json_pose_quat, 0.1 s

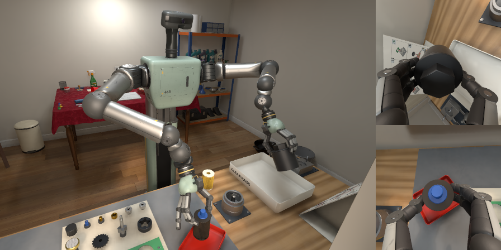R 715 -171 129, 66 4 -75, 6 -100 0, 49, tips 0 -34 144, 23 31 146, 0 33 146, -23 79 145. L 658 267 252, 63 4 -78, -74 -28 -61, 84, tips 0 51 144, 23 -46 146, 0 -51 146, -23 -43 146. Base. Camera 1136 -472 710, -80 44 -42, 46 88 5
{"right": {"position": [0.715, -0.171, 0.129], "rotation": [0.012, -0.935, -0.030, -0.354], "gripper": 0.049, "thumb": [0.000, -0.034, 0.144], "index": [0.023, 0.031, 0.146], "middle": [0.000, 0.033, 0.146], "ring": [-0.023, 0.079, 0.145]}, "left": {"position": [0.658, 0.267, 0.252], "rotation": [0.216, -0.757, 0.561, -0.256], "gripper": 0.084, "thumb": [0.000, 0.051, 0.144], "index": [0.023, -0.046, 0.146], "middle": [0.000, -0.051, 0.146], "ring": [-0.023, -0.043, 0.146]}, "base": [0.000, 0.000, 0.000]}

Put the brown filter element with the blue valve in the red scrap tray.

{"right": {"position": [0.718, -0.169, 0.126], "gripper": 0.034, "thumb": [0.000, 0.005, 0.128], "index": [0.023, 0.001, 0.136], "middle": [0.000, 0.001, 0.136]}, "left": {"gripper": 0.069, "thumb": [0.000, 0.008, 0.135], "index": [0.023, -0.022, 0.144], "middle": [0.000, -0.026, 0.144], "ring": [-0.023, -0.020, 0.143]}}
